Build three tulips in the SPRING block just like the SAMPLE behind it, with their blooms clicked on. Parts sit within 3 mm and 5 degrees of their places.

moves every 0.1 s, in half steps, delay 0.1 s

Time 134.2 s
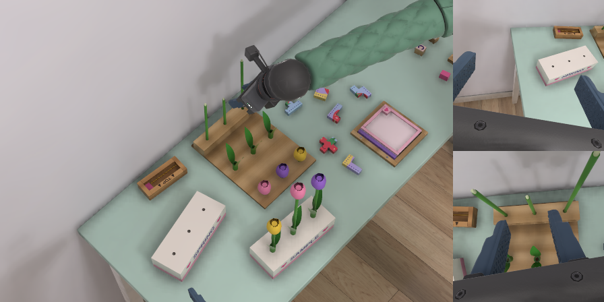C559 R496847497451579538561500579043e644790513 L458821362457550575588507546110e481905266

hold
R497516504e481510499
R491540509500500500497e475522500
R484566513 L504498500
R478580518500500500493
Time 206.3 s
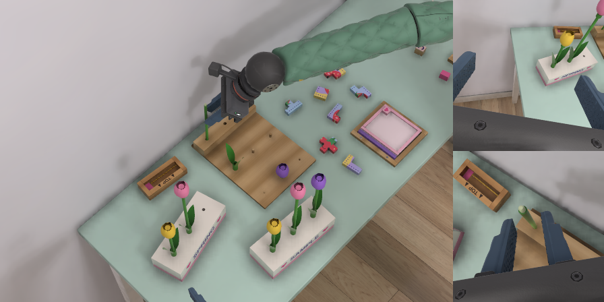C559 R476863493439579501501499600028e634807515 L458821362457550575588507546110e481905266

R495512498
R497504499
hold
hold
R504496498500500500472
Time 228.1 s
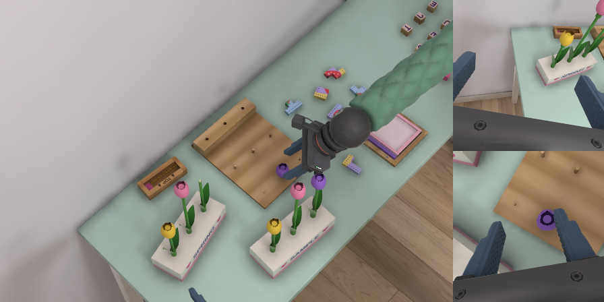C559 R525871463442581508512499599054e664797520 L458821362457550575588507546110e481905266

R521524514500520500500
R506522506
R497512504500504500500e484506500
R498504501
hold
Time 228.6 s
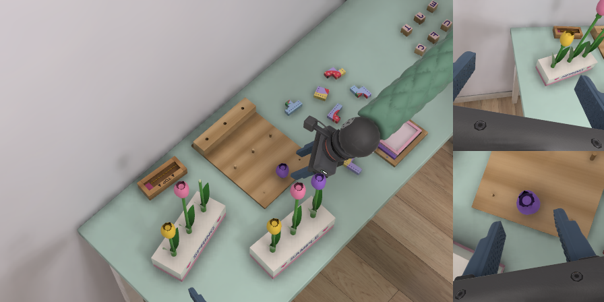C559 R530877466444581516527500596054e665800521 L458821362457550575588507546110e481905266

hold
hold
R492514502
R482530505500500500493
R472544508
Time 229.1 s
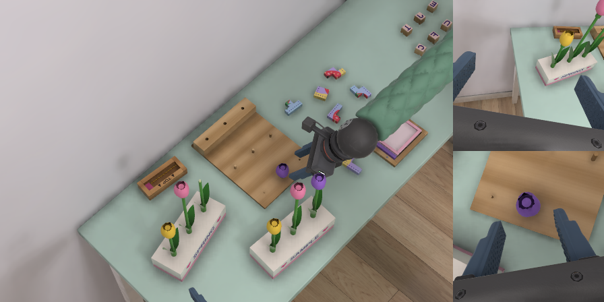C559 R528880467444581516527500596054e662802522 L458821362457550575588507546110e481905266

R467548511500500500490e458536502
R471544509e462530500
R479532507
R488520502
R492510502
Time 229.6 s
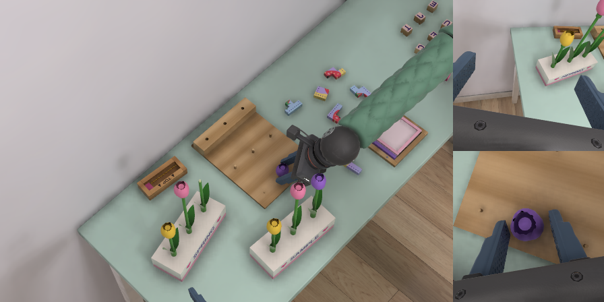C559 R521890469444581516527500596044e655809522 L458821362457550575588507546110e481905266

R496504502
hold
hold
R504498498500500500479
hold
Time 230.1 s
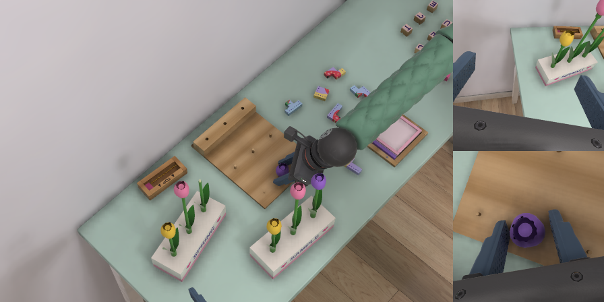C559 R520891469444581516527500596038e654810522 L458821362457550575588507546110e481905266

hold
hold
hold
hold
R502476499
R496452497500498500500e496474493
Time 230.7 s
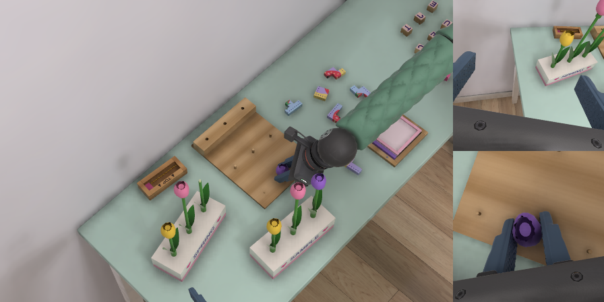C559 R520891469444581516527499596026e655809522 L458821362457550575588507546110e481905266

R481430485501496502500e484460486
R464420471501492502500e466456479
R446418458500490500500e447458474
R436416452500488500500e438460469
R430418449500486500500e433466468
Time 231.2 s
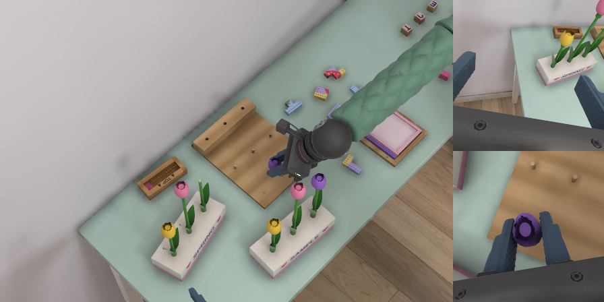C559 R511873463443581513521499598026e647797516 L458821362457550575588507546110e481905266

R432420450500486500500e435470467
R432418450501486502500
R435418451501488502500
R432418450500488500500
R435422451500488500500e433480459
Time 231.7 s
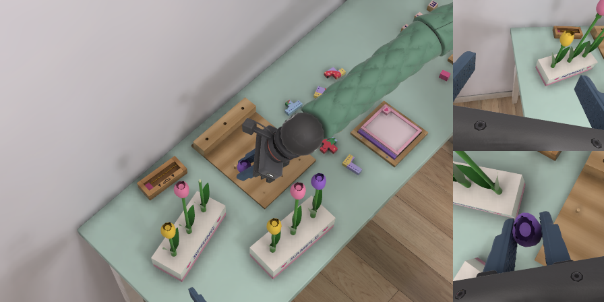C559 R492853450442581506510499600026e631789507 L458821362457550575588507546110e481905266

R447438460501490502500
R462454471501494502500
R479474482501496502500
R488486490
R498496496
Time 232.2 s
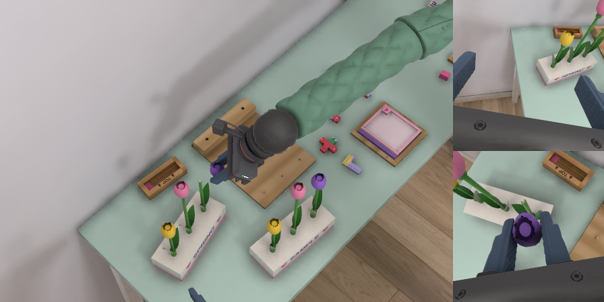C559 R481841441442581503503498600026e623785501 L458821362457550575588507546110e480905266

hold
hold
hold
hold
R487500500
R470502500
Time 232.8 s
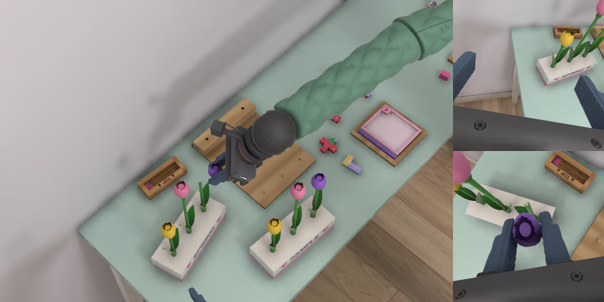C559 R480841441441581503503498600026e623785501 L458821362457550575588507546110e480905266

R464504501
R468504499
R478500501
R488498499500500500492
R497498499
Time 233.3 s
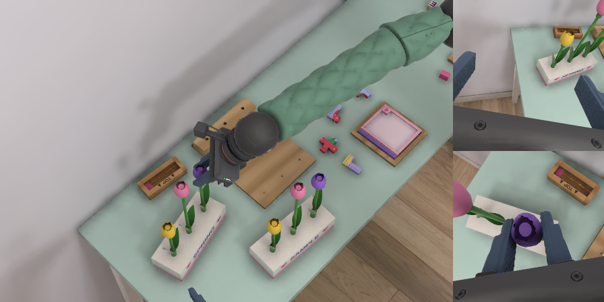C559 R472843442442581503503498600028e616788498 L458821362457550575588507546110e480905266

R502502499
R502504499
R502504499
R502504499
R504504500
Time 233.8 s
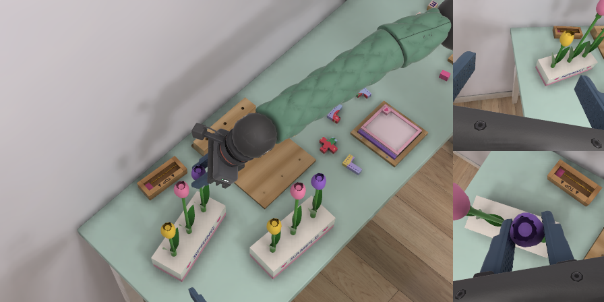C559 R471844441442581503503498600030e615789498 L458821362457550575588507546110e480905266

R504504500
R503506501
R502504499
hold
hold
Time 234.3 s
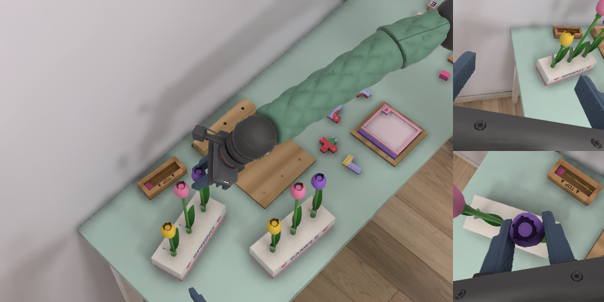C559 R471846442442581503503498600031e615790499 L458821362457550575588507546110e480905266

R504504498
R504510500
R504516500
R503522501e487514498
R500526500e485514497
R500530500e483518498
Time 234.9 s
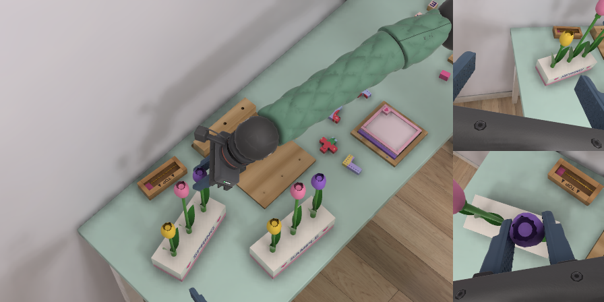C559 R472846441440580503503498600031e616789499 L458821362457550575588507546110e481905266

Re483520498
R498528501
hold
hold
hold
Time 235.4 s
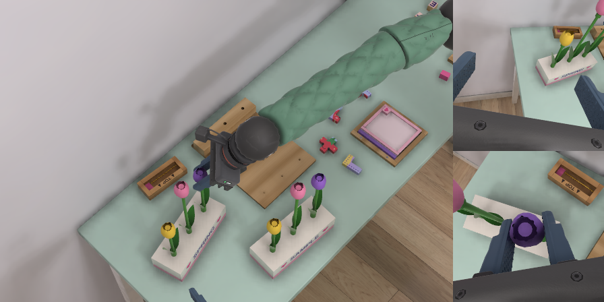C559 R472846441440580503503499600031e616790499 L458821362457550575588507546110e481905266

R500518500
R500510500
R500504500
R502500499499500498517
hold
R504500498
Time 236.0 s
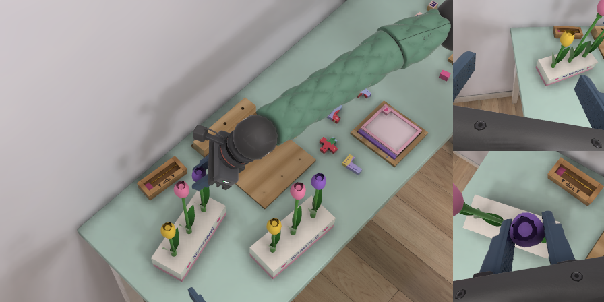C559 R471846442441581502503499600031e616790499 L458821362457550575588507546110e481905266

hold
R505492497
R512482498
R524468498500500500507
R538448500
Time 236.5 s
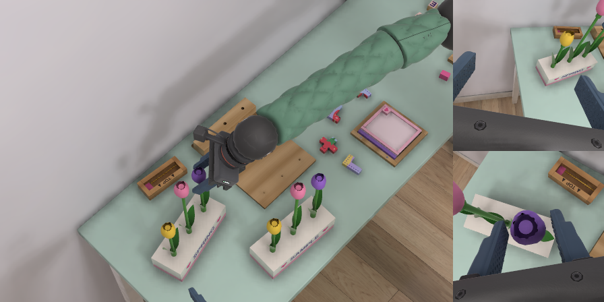C559 R472845441442581502503499600055e617788499 L458821362457550575588507546110e480905266

R549430499500500500506e531468504
R554420499
R555416498502500499506
R555418498
R551418498500500500500
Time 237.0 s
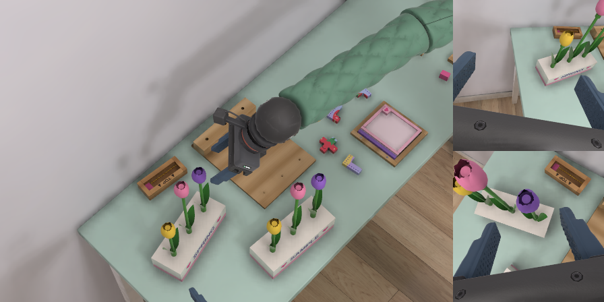C559 R485826441442581503503498600067e629778501 L458821362457550575588507546110e481905266

R540438499
R530454497500500500503
R518472500
R511482499
R506490499
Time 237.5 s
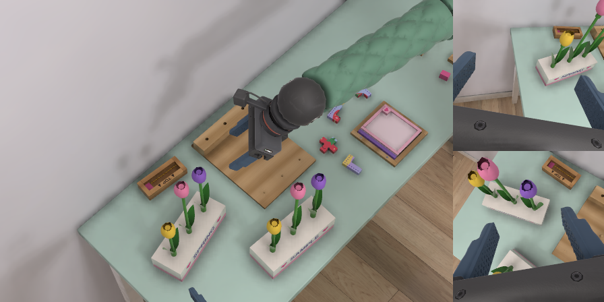C559 R493814441442581503503498600070e635774501 L458821362457550575588507546110e481905266

hold
hold
hold
hold
hold
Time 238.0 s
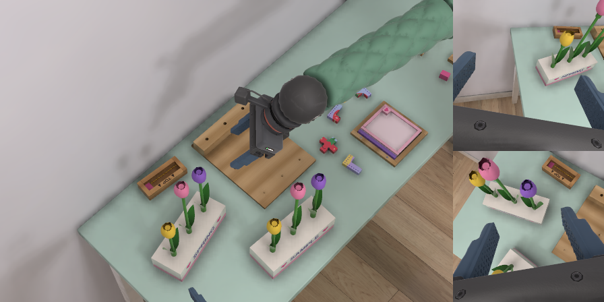C559 R493813441442581503503498600070e635773501 L458821362457550575588507546110e481905266

hold
hold
hold
hold
hold
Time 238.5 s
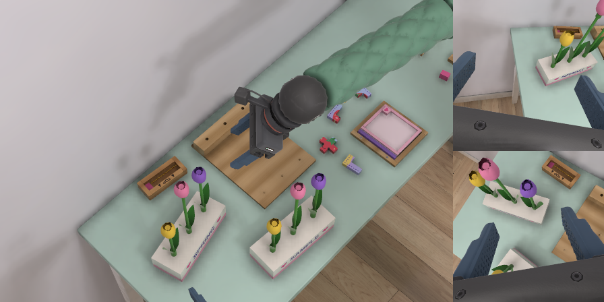C559 R493813441442581503503498600070e635773501 L458821362457550575588507546110e481905266

done
